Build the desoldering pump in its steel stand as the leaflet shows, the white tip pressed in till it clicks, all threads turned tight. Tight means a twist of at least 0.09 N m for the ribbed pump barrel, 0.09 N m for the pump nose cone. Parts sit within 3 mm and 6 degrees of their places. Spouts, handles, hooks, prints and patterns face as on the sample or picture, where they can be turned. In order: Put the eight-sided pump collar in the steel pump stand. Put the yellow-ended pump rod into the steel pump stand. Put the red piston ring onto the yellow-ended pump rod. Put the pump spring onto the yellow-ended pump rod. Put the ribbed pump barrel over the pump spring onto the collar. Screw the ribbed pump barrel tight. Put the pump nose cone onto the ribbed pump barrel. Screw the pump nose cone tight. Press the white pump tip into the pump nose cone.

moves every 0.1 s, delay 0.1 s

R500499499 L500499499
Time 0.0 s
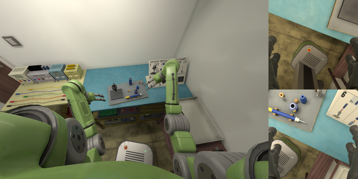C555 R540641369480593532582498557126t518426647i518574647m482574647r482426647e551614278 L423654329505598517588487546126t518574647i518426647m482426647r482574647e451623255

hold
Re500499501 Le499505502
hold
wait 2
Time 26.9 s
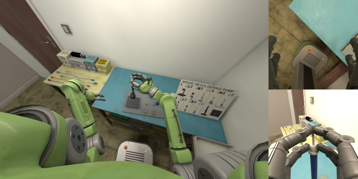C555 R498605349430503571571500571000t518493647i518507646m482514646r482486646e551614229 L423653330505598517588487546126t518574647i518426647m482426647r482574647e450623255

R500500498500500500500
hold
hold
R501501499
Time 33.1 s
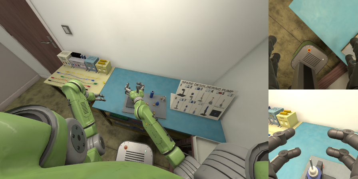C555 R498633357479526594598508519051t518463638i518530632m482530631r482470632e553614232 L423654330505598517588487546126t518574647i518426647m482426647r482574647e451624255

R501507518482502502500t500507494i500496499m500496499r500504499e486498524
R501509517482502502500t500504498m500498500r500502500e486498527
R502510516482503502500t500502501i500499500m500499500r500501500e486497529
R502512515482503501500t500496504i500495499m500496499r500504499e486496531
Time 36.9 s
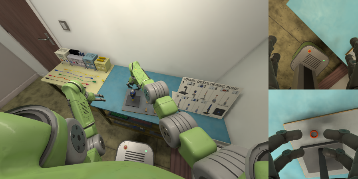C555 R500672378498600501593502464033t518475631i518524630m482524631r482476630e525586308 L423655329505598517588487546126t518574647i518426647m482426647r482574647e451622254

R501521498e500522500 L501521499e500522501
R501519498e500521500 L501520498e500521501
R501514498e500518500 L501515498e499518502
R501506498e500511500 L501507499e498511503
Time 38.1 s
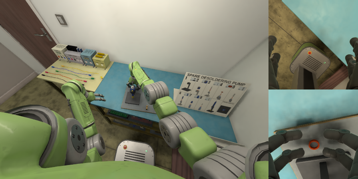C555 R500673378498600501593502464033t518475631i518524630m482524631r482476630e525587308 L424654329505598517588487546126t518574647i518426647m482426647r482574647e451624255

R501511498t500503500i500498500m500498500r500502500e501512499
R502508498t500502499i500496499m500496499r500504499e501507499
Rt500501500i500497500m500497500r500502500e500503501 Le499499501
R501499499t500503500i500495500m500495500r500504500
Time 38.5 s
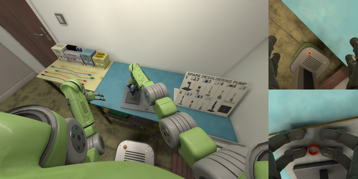C555 R500675378498600501593502464024t518480630i518520630m482520630r482480630e525590307 L424652329505598517588487546126t518574647i518426647m482426647r482574647e451623255

Rr500504501
Rt500504500i500496500m500496500r500504500
Rt500504500m500500499r500499500
Rt500499500i500499500m500498499r500502499
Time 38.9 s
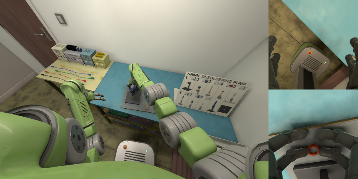C555 R500675378498600501593502464016t518483631i518515630m482517631r482483631e525590308 L424652329505598517588487546126t518574647i518426647m482426647r482574647e451622255

Rt500500499i500497499m500495498r500505498
Rt500500498i500496497m500494497r500507497e500500500 Le500497500
R501496498i500496498e500496500 L501495499e500494500
R501489498i500498499r500505498e500489500 L501489498e500489501
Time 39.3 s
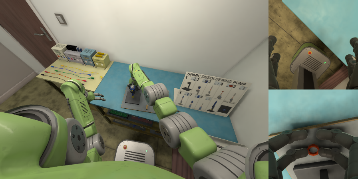C555 R500675378498600501593502464012t518484629i518512629m482516630r482483630e525591307 L424652329505598517588487546126t518574647i518426647m482426647r482574647e451622255

R501481498m500495498e500484500 L500482498e499484501
R501475498e501480499 L500475499e499479502
R501475498e500478500 L501474499e499477502
R501476499e500477501 L501477499e500477501
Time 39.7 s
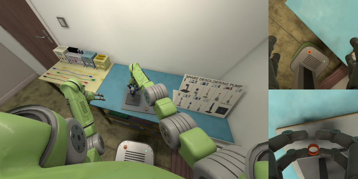C555 R500674378498600501593502464010t518485629i518511628m482516630r482483630e526592307 L423651329505598517588487546126t518574647i518426647m482426647r482574647e451623255

R501477499e500477501 L501478499e500478501
R501478498e500478501 L501478499e500479501
R501480498e500479501 L501480499e500480501
R501484498e500481502 L501485499e500483500
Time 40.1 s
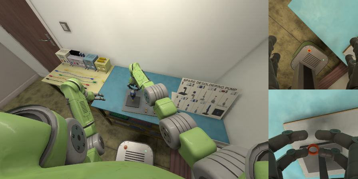C555 R500674378498600501593502464010t518485629i518511628m482516630r482483630e525592307 L424652329505598517588487546126t518574647i518426647m482426647r482574647e451623255

Re500488502 L501492498e500491500
R501498498
hold
hold
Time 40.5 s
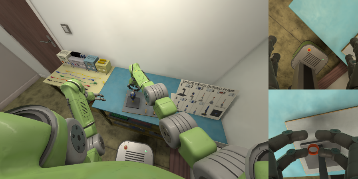C555 R500675378498600501593502464010t518485629i518511628m482516630r482483630e525590308 L424652329505598517588487546126t518574647i518426647m482426647r482574647e451622255

hold
R501493497 L501499499
R501486496500499500500e502504494
R500476492e503511488
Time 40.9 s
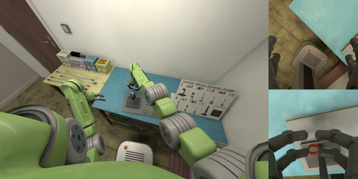C555 R500673378498600501593502464010t518485629i518511628m482516630r482483630e525590307 L424652329505598517588487546126t518574647i518426647m482426647r482574647e451622254

R500466488500498500500e504513484
R500458484500497500500
R499455480500497500500
R499453478
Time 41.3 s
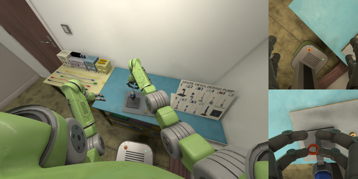C555 R500659373498600502595502467010t518485629i518511628m482516630r482483630e527596300 L424653329505598517588487546126t518574647i518426647m482426647r482574647e451622254

R499452477499498500500
R499453477499497500500
R499457476499497500500
R499466476499497499500
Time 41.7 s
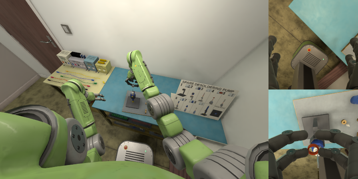C555 R499639363498600502596503471010t518485629i518511628m482516630r482483630e528591292 L424653329505598517588487546126t518574647i518426647m482426647r482574647e451622255

R499476478
R499493482498499500500
R499508487498499500500
R500513493
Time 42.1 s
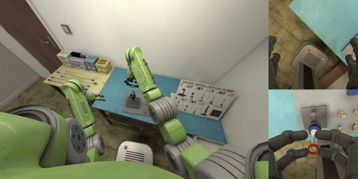C555 R498632355498600501596502473010t518485629i518511628m482516630r482483630e529588286 L424653329505598517588487546126t518574647i518426647m482426647r482574647e451623255

R501512497500499500500
R501507498
hold
hold
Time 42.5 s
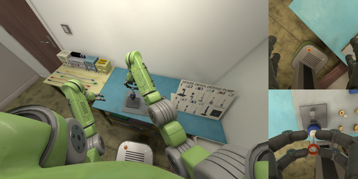C555 R498637354498600501597502474010t518485629i518511628m482516630r482483630e529591284 L424653329505598517588487546126t518574647i518426647m482426647r482574647e451623255

R501499499
R501500499
R501504499499500499500
R501508499498500499500
R501511500
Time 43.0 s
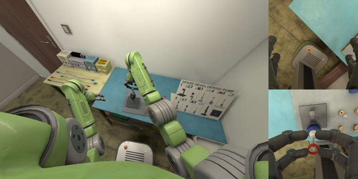C555 R498638354499600500597501474010t518485629i518511628m482516630r482483630e529591285 L424653329505598517588487546126t518574647i518426647m482426647r482574647e451623255

R501513499
R501514498
R501514498
R501513499
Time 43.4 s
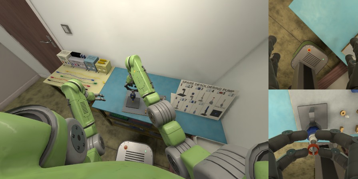C555 R498644354499600499597501474010t518485629i518511628m482516630r482483630e529594285 L424653329505598517588487546126t518574647i518426647m482426647r482574647e451623255

R501512499
R501510499t500498501i500503501m500498499r500503499
R501508499t500495502i500508502m500502500r500498500
R501504499t500494502i500511502m500506500r500495500
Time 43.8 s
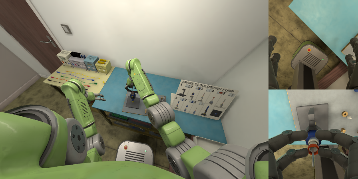C555 R498649354499600499597501474012t518484629i518512629m482516630r482483630e529597285 L424653329505598517588487546126t518574647i518426647m482426647r482574647e451623255

Rt500495501r500494500
R501499498m500505501
hold
R500497499
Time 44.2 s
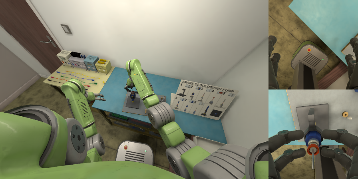C555 R498650354499600499597501474027t518478630i518521630m482522630r482478630e529598284 L424653329505598517588487546126t518574647i518426647m482426647r482574647e451623255

R500496499
R501494499
R501492499
R501494499503499499500
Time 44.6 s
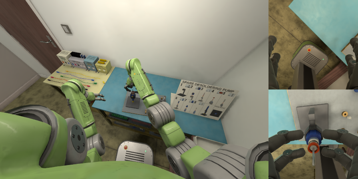C555 R498648354499600499597501474028t518478630i518522631m482522631r482478630e529597285 L424653329505598517588487546126t518574647i518426647m482426647r482574647e451623255

R501497498507498499500
R501498498511497499500
R500497498514497498500
R500497498515497497500
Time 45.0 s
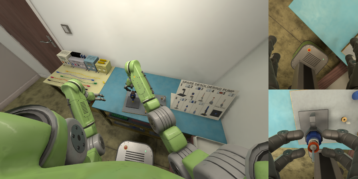C555 R498647354501599511597502478028t518478630i518522631m482522631r482478630e530600280 L424653329505598517588487546126t518574647i518426647m482426647r482574647e451622255

R500497498515497497500
R500497499515496497500
R500497499516496497500
R500498498515497497500
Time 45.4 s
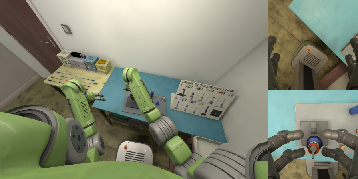C555 R498645355504594534599502484028t518478630i518522631m482522631r482478630e531607270 L424653329505598517588487546126t518574647i518426647m482426647r482574647e451623255

R501498497514497497500
R501498498512497497500
R501498498509498498500
R500499499505499499500
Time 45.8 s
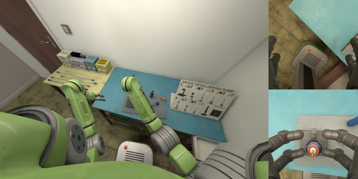C555 R498644355506585552599500488028t518478630i518522631m482522631r482478630e534613261 L424653330505598517588487546126t518574647i518426647m482426647r482574647e451623255

hold
hold
hold
Rt500504500i500497500m500497500r500502500
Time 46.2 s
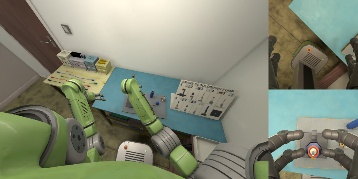C555 R498644355506584554599500489028t518478630i518522631m482522631r482478630e534614260 L424653330505598517588487546126t518574647i518426647m482426647r482574647e451623255

Rt500506500i500495500m500495500r500505500
R501500499m500495500
Ri500495500m500495500r500505500
R501501499t500502500i500496500m500496500r500505500
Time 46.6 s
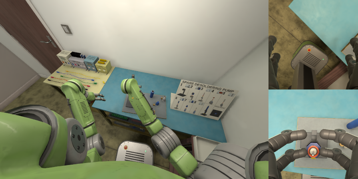C555 R498645356506584554599500489019t518483630i518518631m482518631r482482630e534614260 L424653330505598517588487546126t518574647i518426647m482426647r482574647e451623255

R500501499t500502500
R500504499t500499499i500498499m500497498r500502499
R501506499t500502498i500494497m500493496r500505497
R501508499t500499500i500499500m500499500r500501500
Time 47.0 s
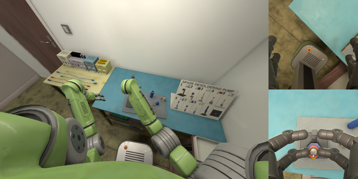C555 R497646356506584554599500489014t518484630i518514630m482514630r482486630e534615260 L424653330505598517588487546126t518574647i518426647m482426647r482574647e451623255

R501511499t500502500i500496499m500497500r500504500
R502514499t500505499i500494498m500495499r500506499
R502516499t500501501i500502501m500504503r500497503
R502519499i500504502m500507505r500494505
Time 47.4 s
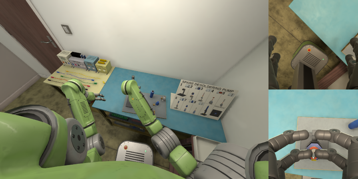C555 R497648357506584555599501489005t518488629i518509628m482509626r482492626e534616260 L424653330505598517588487546126t518574647i518426647m482426647r482574647e451623256

R502521499m500508507r500491507
R502521499m500508507
Rm500510509r500489508
R502516499m500511510r500488509
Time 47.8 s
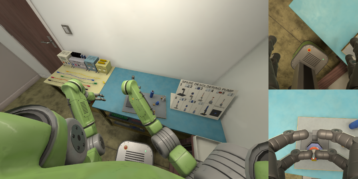C555 R497648357505584555599501489012t518486631i518514631m482509625r482492625e534616261 L424653330505598518588487546126t518574647i518426647m482426647r482574647e451623256

R502511499m500513511r500487510
R502505499r500486511
R502500499t500498500i500503500m500516510r500484510
R502495499t500492500i500508500m500522508r500486502
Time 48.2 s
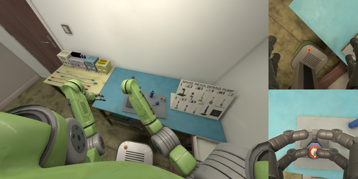C555 R497647356506584553599500489012t518486631i518514631m482513629r482481634e534615261 L424653330505598517588487546126t518574647i518426647m482426647r482574647e451623256

R502492499t500491500i500509500m500523506r500497496
R502493499m500517501r500502495
R501496498m500497496r500504496
Rm500489495
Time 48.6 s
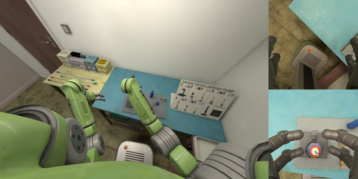C555 R498644356506584554599500489029t518477631i518522631m482536636r482475632e534614260 L424653330505598517588487546126t518574647i518426647m482426647r482574647e451622255

hold
Rm500493498
R501501499t500505500i500495500m500503499r500505500
R502503499t500509500m500499499
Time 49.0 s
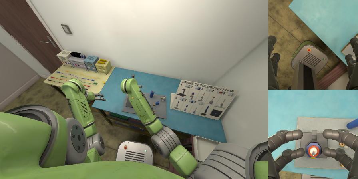C555 R498644356506584554599500489031t518477631i518523631m482524631r482477631e534614260 L424653330505598517588487546126t518574647i518426647m482426647r482574647e451623255

R502504498i500495500m500494499r500505500
Rt500502500i500495500m500489500r500505500
R501500499t500501500i500496500m500493500r500505500
R501500499m500495500
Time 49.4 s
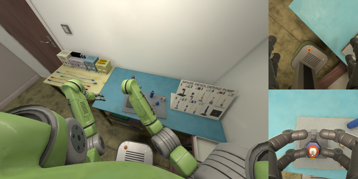C555 R498646355506584554599500489017t518484631i518517631m482519631r482483631e534615259 L424653330505598517588487546126t518574647i518426647m482426647r482574647e451623255

Rt500502500i500498500m500497500
R501500499t500500499i500496499m500496499r500503499
R501502499t500500499i500499500m500498500r500501500
R501504499t500501499i500497499m500497499r500503499
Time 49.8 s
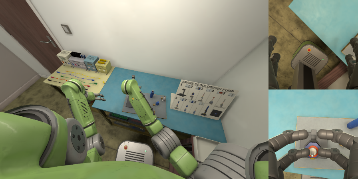C555 R498646355506584554599500489013t518485630i518514630m482515630r482486630e535615259 L424653330505598517588487546126t518574647i518426647m482426647r482574647e451623255

R501507499t500501500i500501500m500500501r500499500
R501510499t500501501m500501500r500498501
R501513499m500501500r500496503
R502516499r500495505
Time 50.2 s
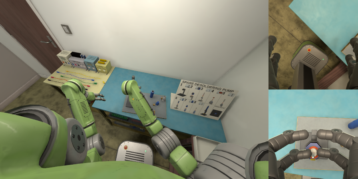C555 R498648356506584555599501489012t518486630i518514630m482514630r482490626e535616260 L424653330505598517588487546126t518574647i518426647m482426647r482574647e451623255

R502519499m500501501r500494506
R502522499
R503526499m500500503r500493508
R503529498r500492509
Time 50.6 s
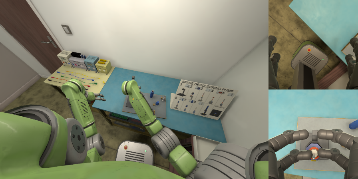C555 R497648357505583555599501489012t518486631i518514630m482515628r482490623e534616261 L424653330505598518588487546126t518574647i518426647m482426647r482574647e451623256

R503530498r500491511
Rm500500505
R503526498m500500505r500490513
R503518497m500500506r500488514
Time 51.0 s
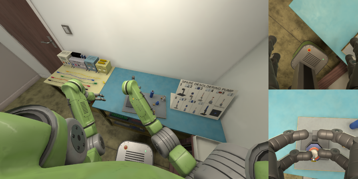C555 R497649358505584555599502489012t518486631i518514630m482515628r482490622e534616262 L424653330505598518588487546126t518574647i518426647m482426647r482574647e451623257

R503510497r500487515
R502502497r500487515
R502496498t500495500i500505500m500507503r500478514
R501493499t500491500i500509500m500510499r500473510
